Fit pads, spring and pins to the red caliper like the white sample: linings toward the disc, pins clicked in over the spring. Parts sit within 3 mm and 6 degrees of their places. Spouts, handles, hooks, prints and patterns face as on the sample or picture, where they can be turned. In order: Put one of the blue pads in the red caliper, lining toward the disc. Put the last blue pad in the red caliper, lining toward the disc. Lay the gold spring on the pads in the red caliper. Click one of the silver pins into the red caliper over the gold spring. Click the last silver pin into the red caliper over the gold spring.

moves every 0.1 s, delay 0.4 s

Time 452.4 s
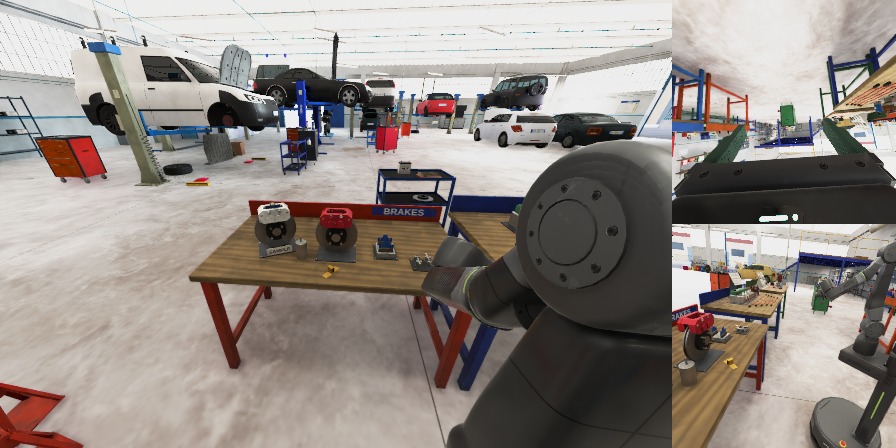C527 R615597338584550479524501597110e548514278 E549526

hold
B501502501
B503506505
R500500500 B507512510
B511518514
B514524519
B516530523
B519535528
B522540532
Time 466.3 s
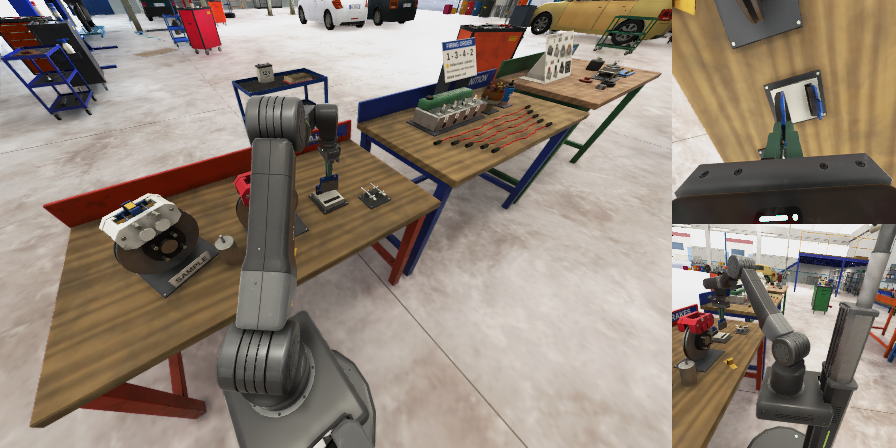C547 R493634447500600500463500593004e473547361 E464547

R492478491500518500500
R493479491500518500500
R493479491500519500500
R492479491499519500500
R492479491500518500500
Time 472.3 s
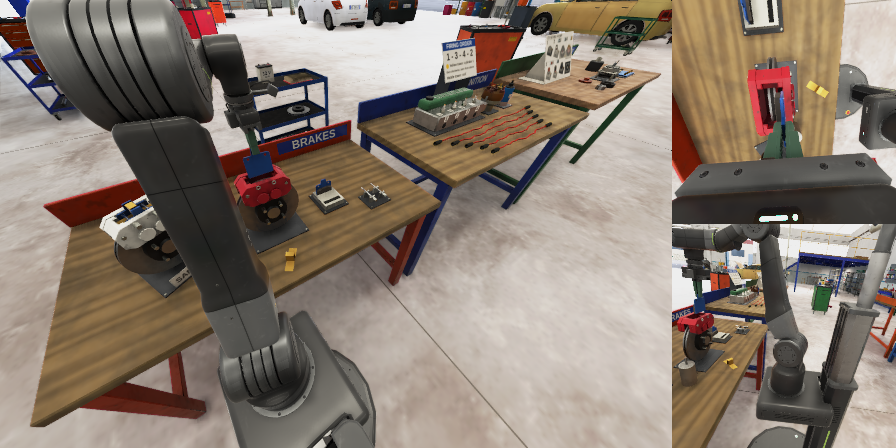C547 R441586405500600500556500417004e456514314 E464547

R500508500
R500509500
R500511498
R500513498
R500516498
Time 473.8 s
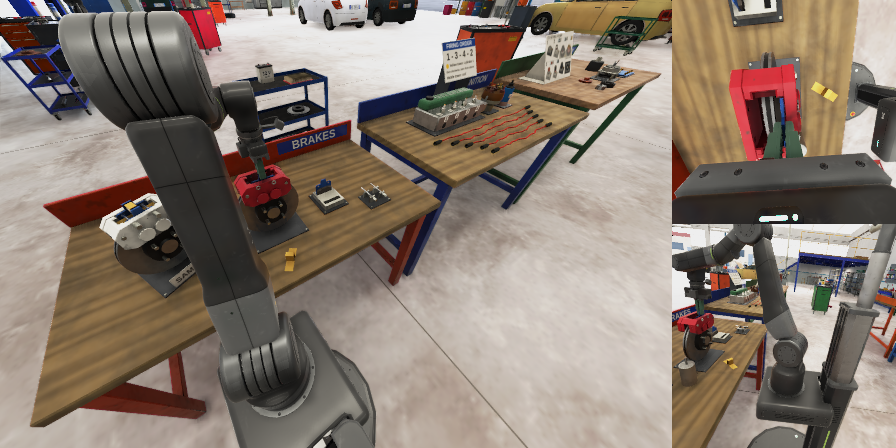C547 R441609405500600499556500417004e454516320 E464547

hold
hold
hold
hold
hold
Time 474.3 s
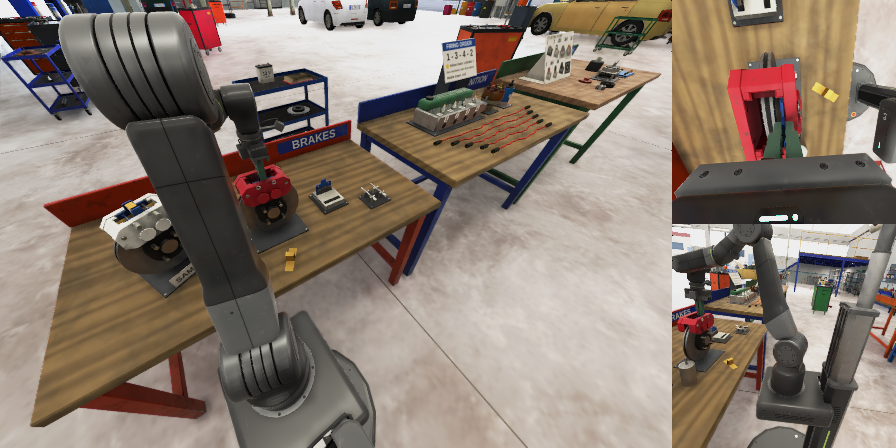C547 R441609405500600500555500417004e454516320 E464547

R500495498
R500489498
R502481500501498500524
R505475503501497500500
R512477509503493500500
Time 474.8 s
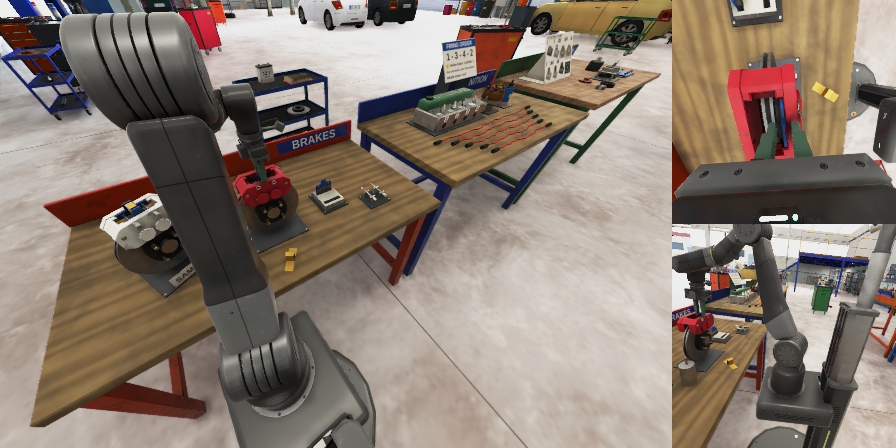C547 R441610405500600500555500416020e454516320 E464547

R521488517505488499500
R526497522507485498500
R527500524508484498500
R528499524508483498500
R528499523508483499500
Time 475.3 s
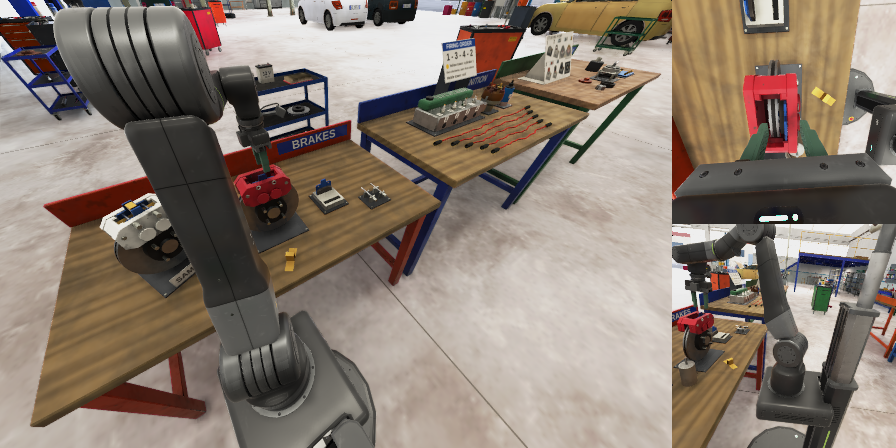C547 R444600409500600503562502421044e456515318 E464547

R527500523508484499500
R525502523508484498500
R523505522508483498500
R522508522508483498500
R521511521508484498500
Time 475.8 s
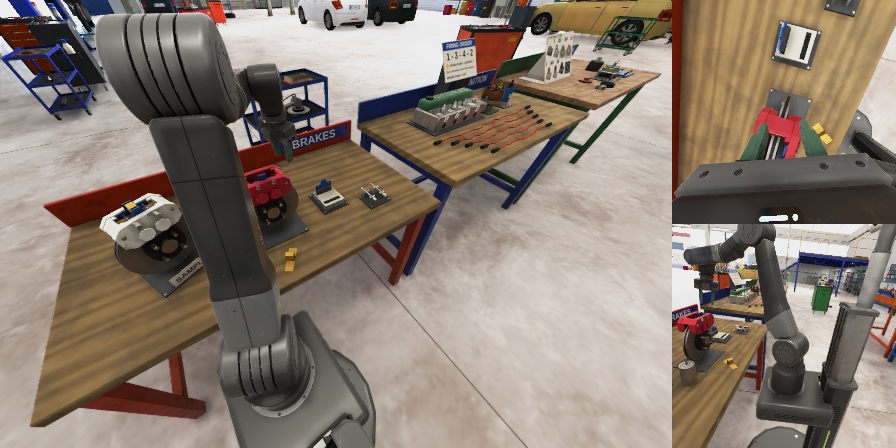C547 R459600422499599517583510445044e460517322 E464547

R518514521508484498500
R517516520508484498500
R515519520508484498500
R514522519508483499500
R513525518508483499500
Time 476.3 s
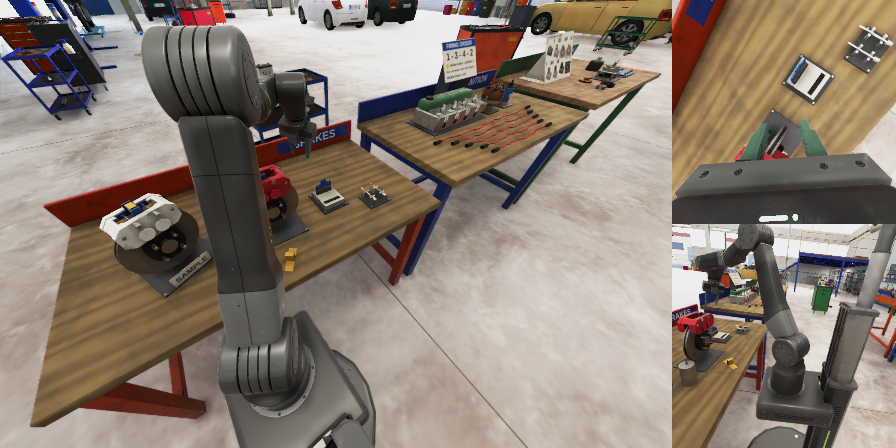C547 R471604435495595530596513474044e464519329 E464547

R511527518508484498500
R510528517508484498500
R510528517508483498500
R510528518508483498500
R510528518508484499500
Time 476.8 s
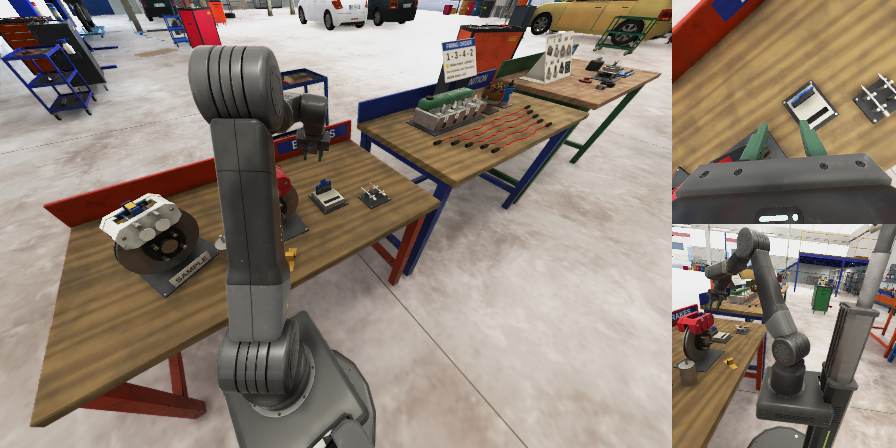C547 R478617446486590540599512507044e469525338 E464547

R510529517508484499500
R509529516507484498500
R507528515507486498500
R504528513505490499500
R500528509503494500500
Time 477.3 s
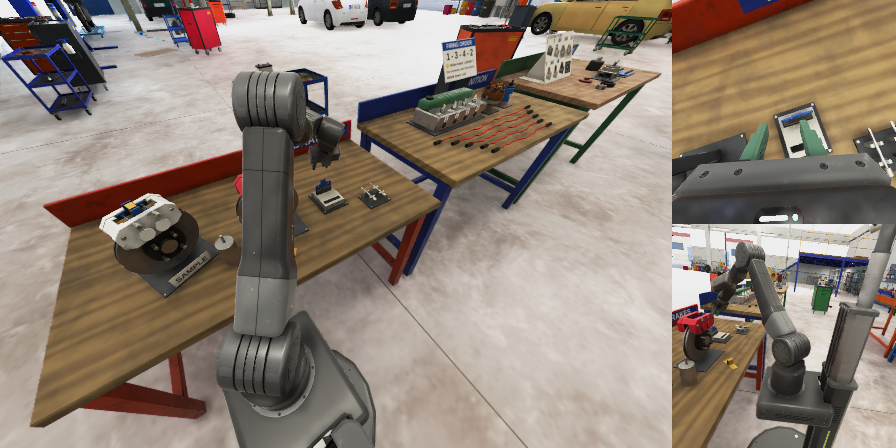C547 R484633457475585547592506538044e475535350 E464547

R497526506
R497522505
R496516504
R497511503
R498505501
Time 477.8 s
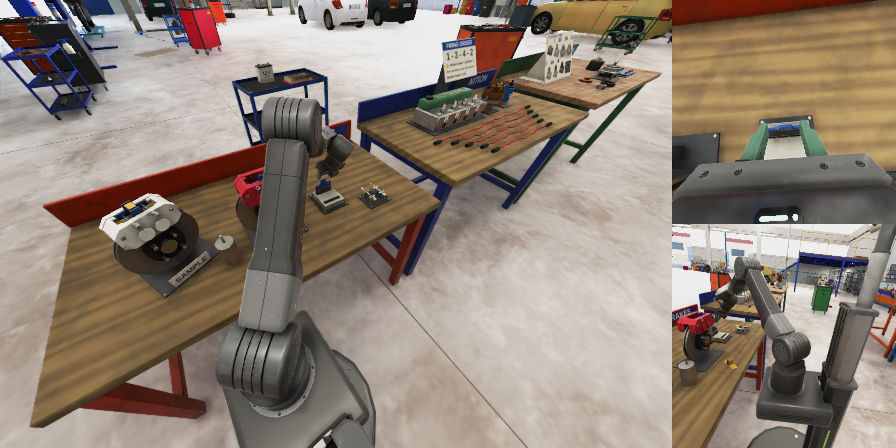C547 R486649464467581548583501555044e481547361 E464547

hold
hold
hold
R500499499
R500499499500500500460
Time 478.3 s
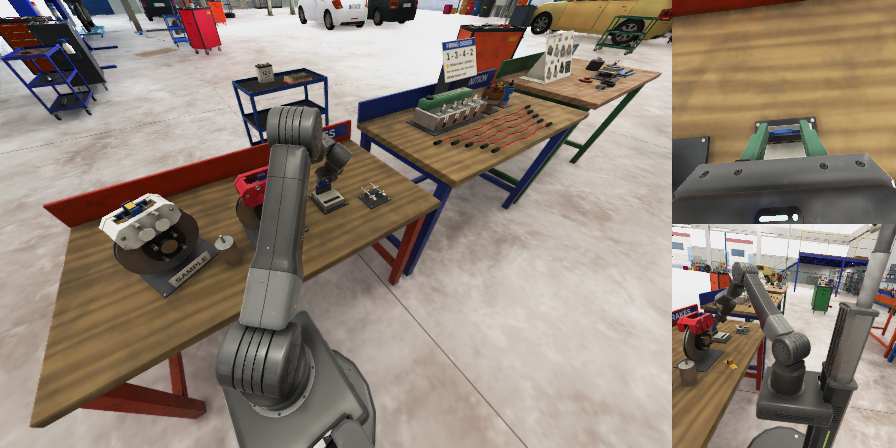C547 R485656466467581549583501555044e481553365 E464547

R500499499500500500460
R500499499500500500460
hold
R499499498500500500466
hold
R499496498
R500491498500500500500
R500481499
R500469499
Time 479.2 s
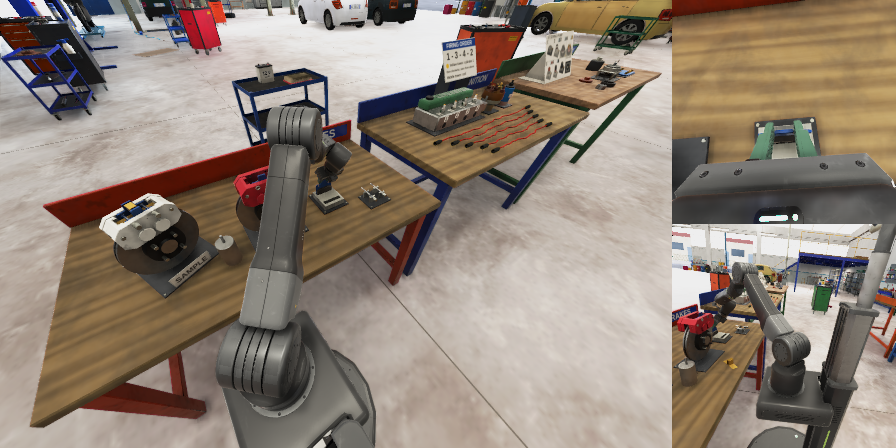C547 R485656466467581549583501555027e480553365 E464547

R498460497
R496456493
R492455487
R488455481
R485455477
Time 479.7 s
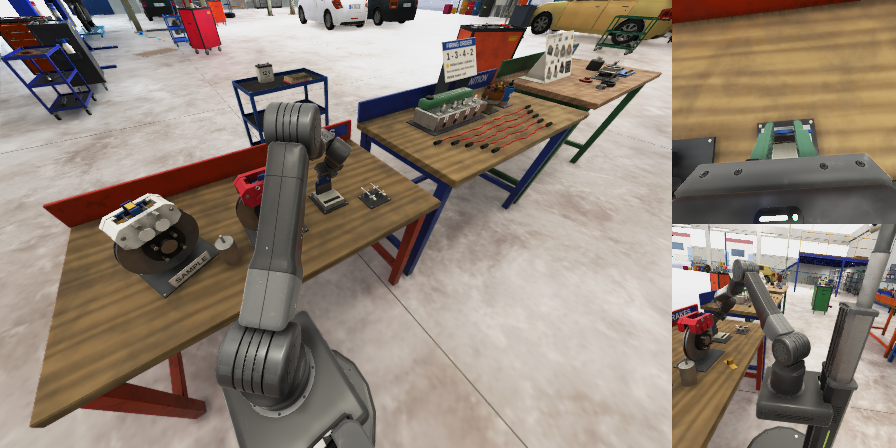C547 R484649466467581548583501555027e480549363 E464547

R485454477
R485454477
R484455477
R484455477
R484455476
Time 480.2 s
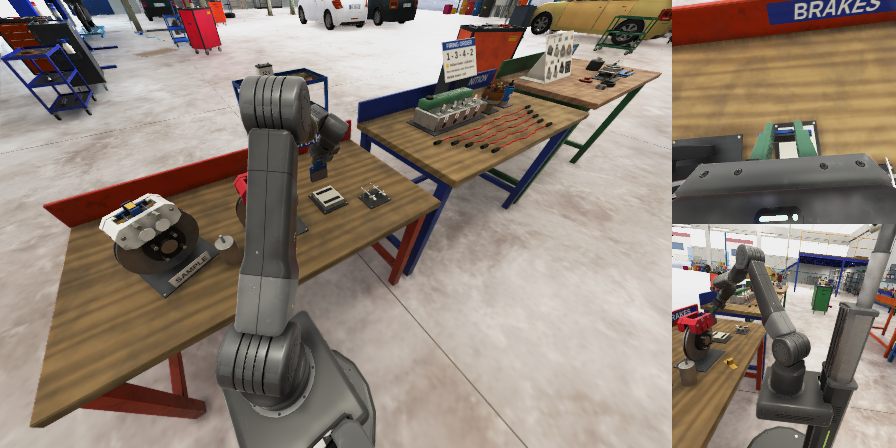C547 R480626459468581549583500555027e476535350 E464547

R482458476
R480462476
R476469475
R472475474
R468482473
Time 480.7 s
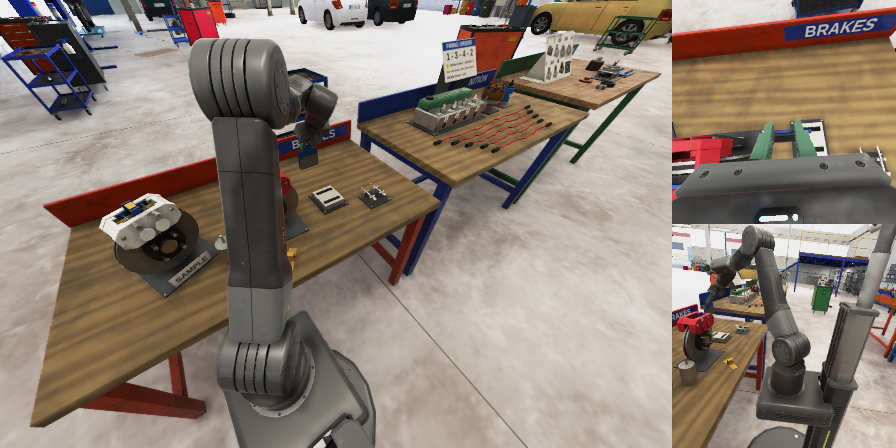C547 R472602447468581549583500555027e472522333 E464547

R465489472
R461495471
R458499471
R460501472
R465501476
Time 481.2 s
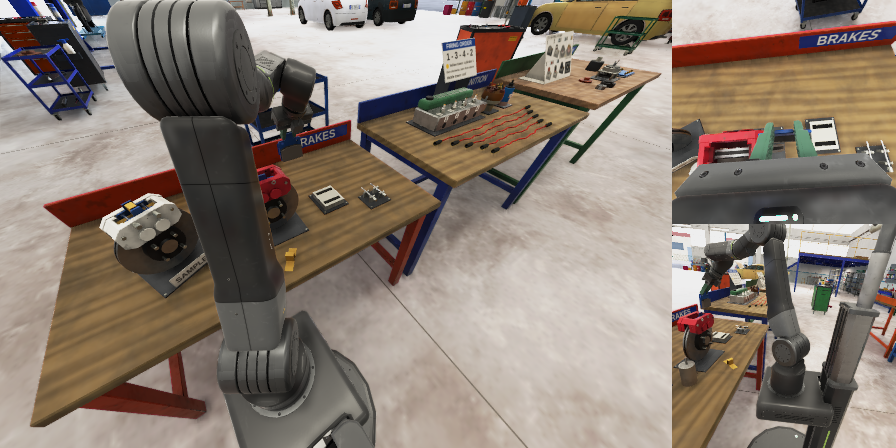C547 R458587434468581549583500555027e467514316 E464547

R474500481
R483500487
R491500493
R497499497
hold
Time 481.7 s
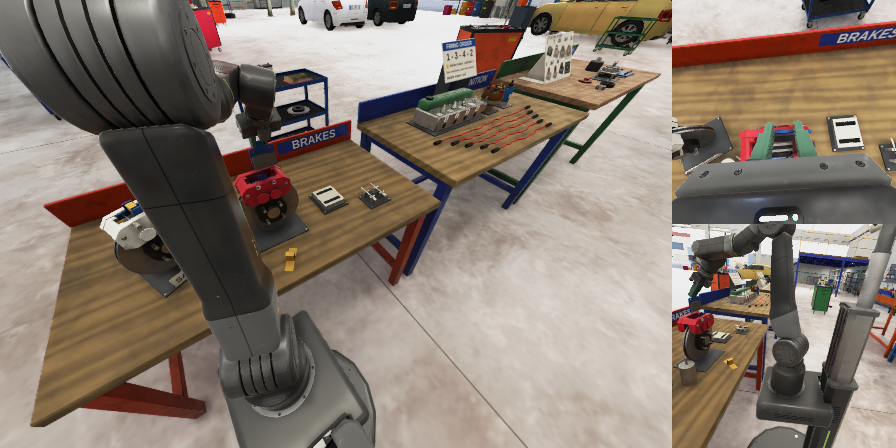C547 R438587420468581549583500555027e463510303 E464547

hold
hold
hold
hold
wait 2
R500501499
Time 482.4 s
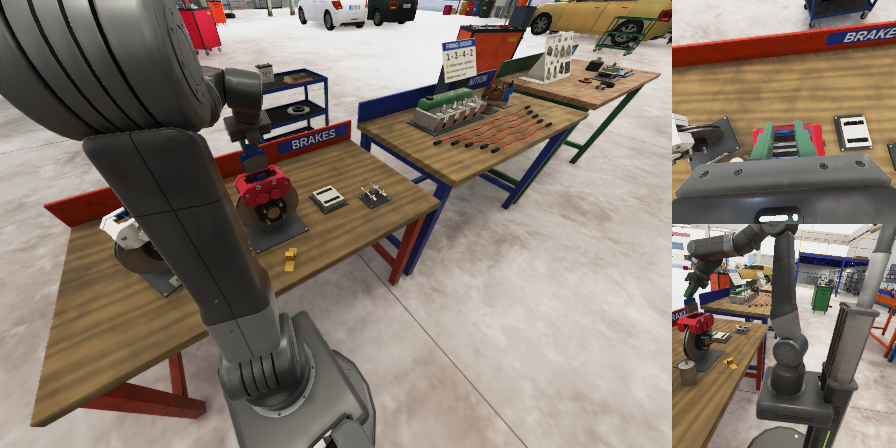C547 R433587417467581549583500555027e462509300 E464547

R500504499
R500507499
R501508499
R501509499
R500511499
R500514499
R500516499
R500519499
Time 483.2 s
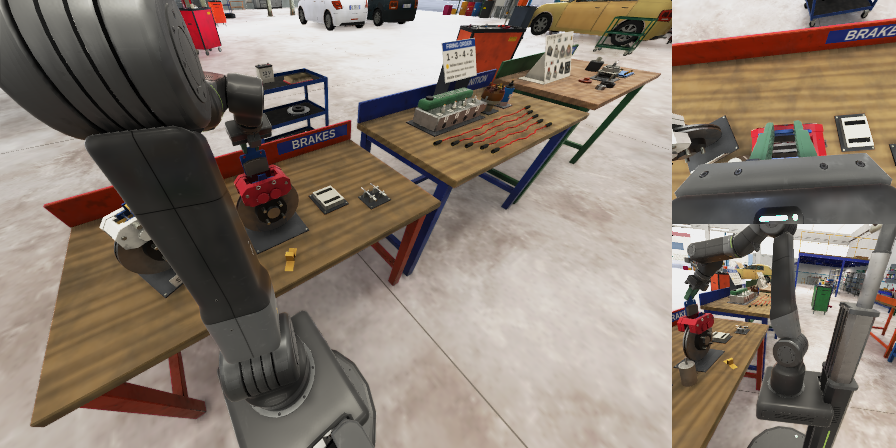C547 R433590417467581549583500555027e462509302 E464547

R500522498
R500523498
R500522499
R500516499
R500509499
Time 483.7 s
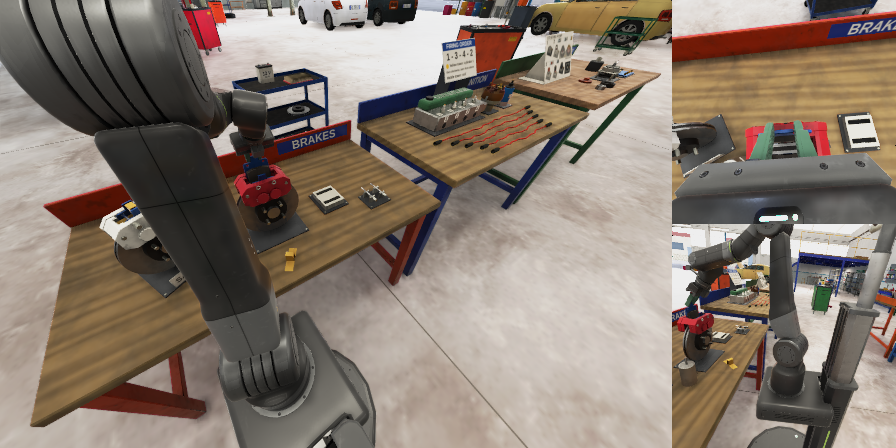C547 R433599417467581549583501555027e461510305 E464547

hold
hold
hold
R500502499499500500517
hold
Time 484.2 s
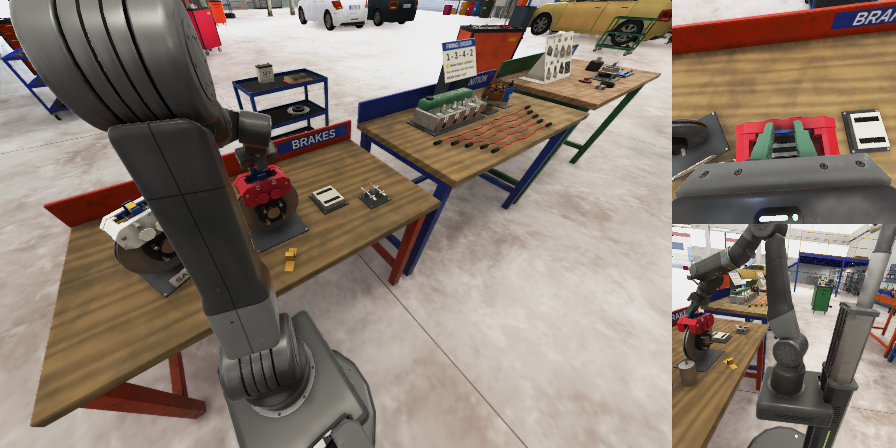C547 R433609417467581549583500555027e460512309 E464547

hold
hold
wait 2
R501497499
R501490499
R501481497
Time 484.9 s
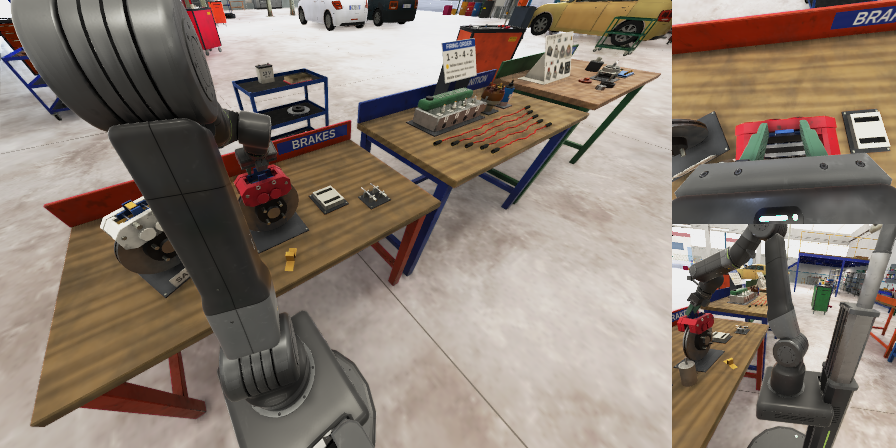C547 R433609417467581549583500555044e460512310 E464547

R503474493500498500503
R510477483500494500500
R520487468501489501500
R525498460501485501500
R525505459500484501500
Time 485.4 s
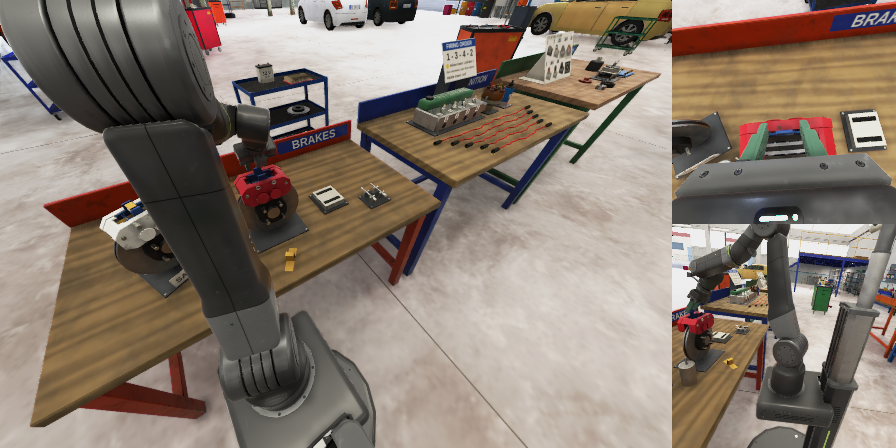C547 R433604416467581548583501556044e460511307 E464547

R522514464500484500500
R518524469500484500500
R514534474500484500500
R512541478500484501500
R511545481500484501500
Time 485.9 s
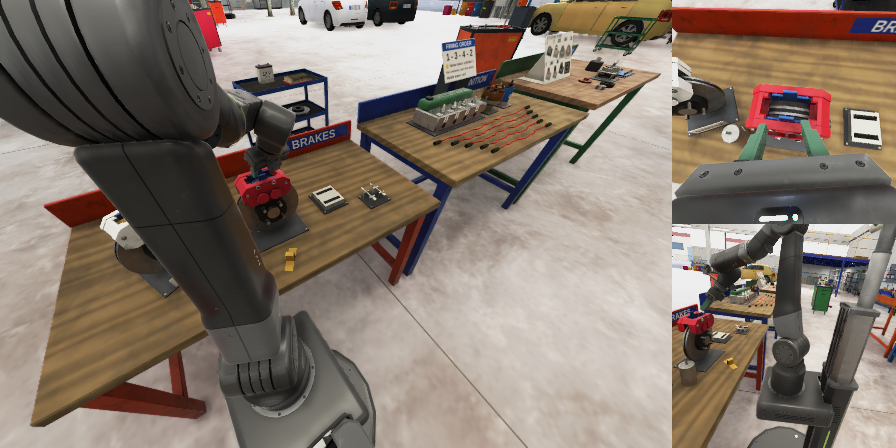C547 R444601399456580540568501573047e467508295 E464547

R511547481500484500500
R510547481500484500500
R510546480500484500500
R511547480501484500500
R511546481501484500500
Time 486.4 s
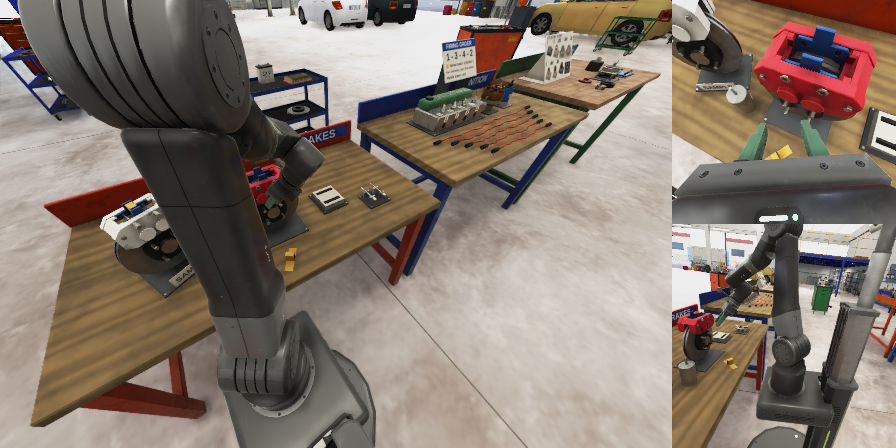C547 R452622387445579526544501590047e470509303 E464547

R510543482500485500500
R508537483500487500500
R507528487500491500500
R504518491500494500500
R502510495500496500500
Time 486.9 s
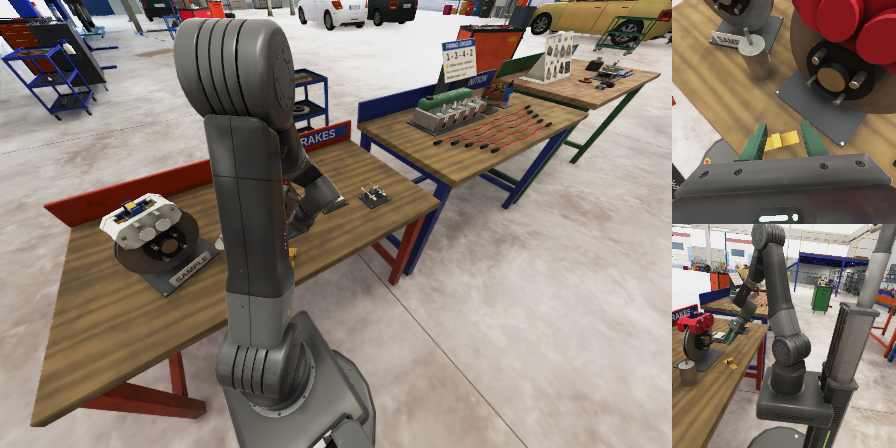C547 R458647377439579509515501599047e475518325 E464547

hold
hold
hold
hold
hold
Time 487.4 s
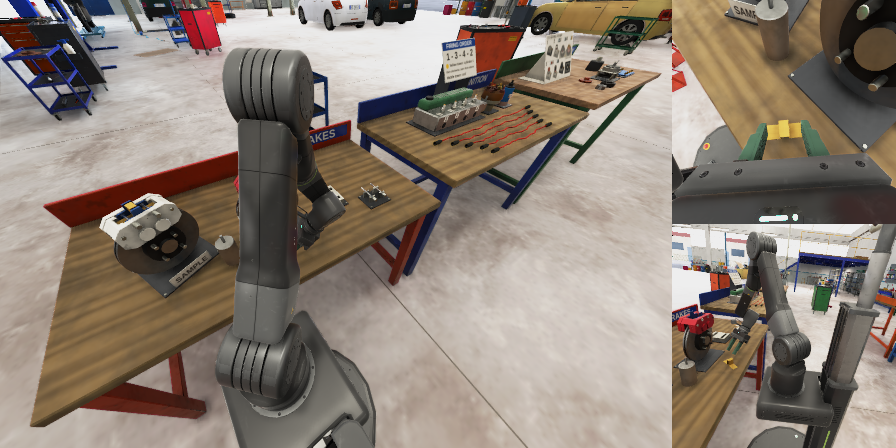C547 R461659372438578500502501600047e480526338 E464547

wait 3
R498504499501500499491
R497510498
R495518498
R495523498
R494521498501499500500
R494517498
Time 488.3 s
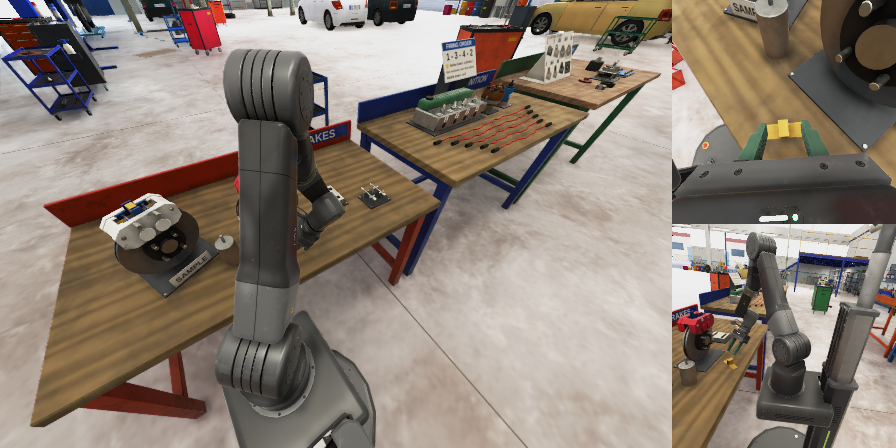C547 R460660372439579501502500600047e480526339 E464547

R495512499
R497508499
R498504499
hold
hold
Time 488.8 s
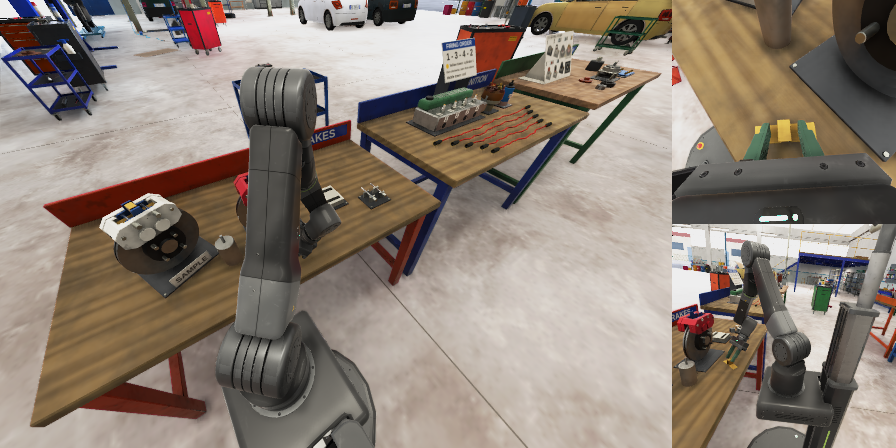C547 R458670371439579501501499600038e480533347 E464547

hold
R500499499500500500475
hold
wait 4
R500494499
R500486499
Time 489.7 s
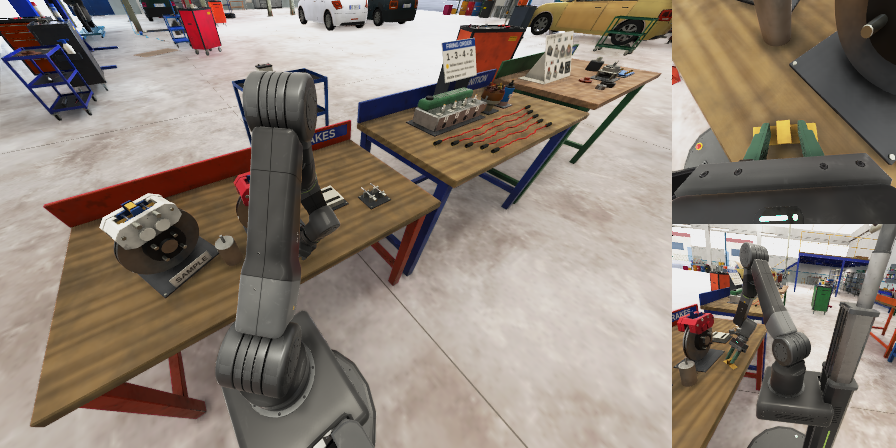C547 R457672371439579501501499600032e480535350 E464547

R498473500500502500500
R497461503500505500500
R496452507500508500500
R493449511500512500500
R492449514500514500500
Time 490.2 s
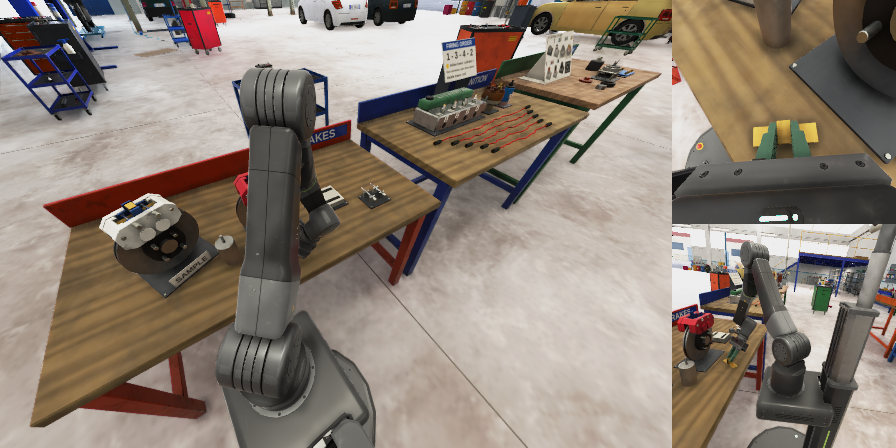C547 R457669371439579501501499600018e479532347 E464547

R492448515500515500500
R492448515500515500500
R492448514500515500500
R492448514501515501500
R492448514501515501500
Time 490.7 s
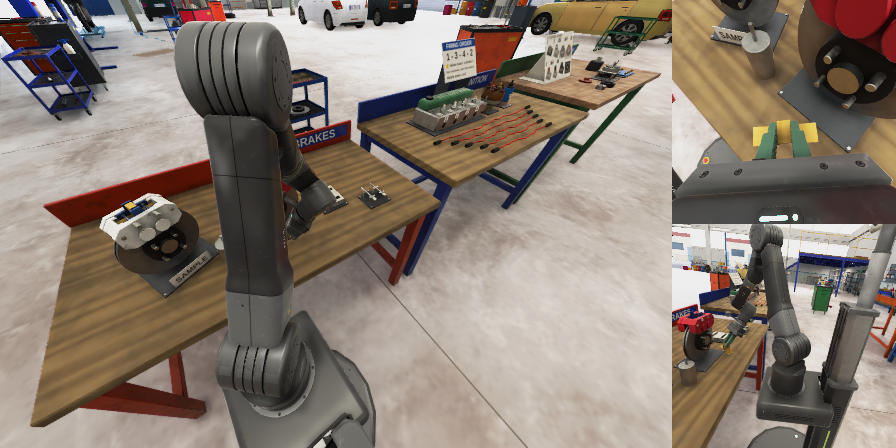C547 R454645376440579511518500598018e474517324 E464547

R493449515500516500500
R493449515500516500500
R492452516500515500500
R490458519500515500500
R487471525500515501500
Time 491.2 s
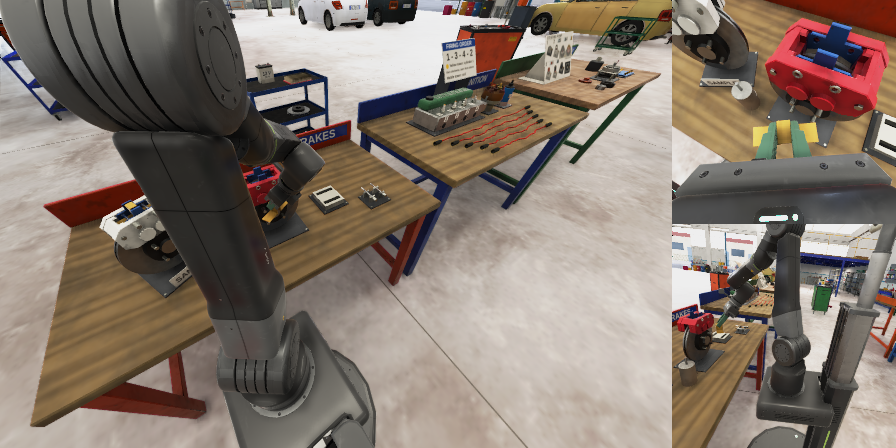C547 R450617385446579528545499589018e469508298 E464547

R483486531500515501500
R480500535500515500500
R480509535500513500500
R484511528501510500500
R489508519501507500500
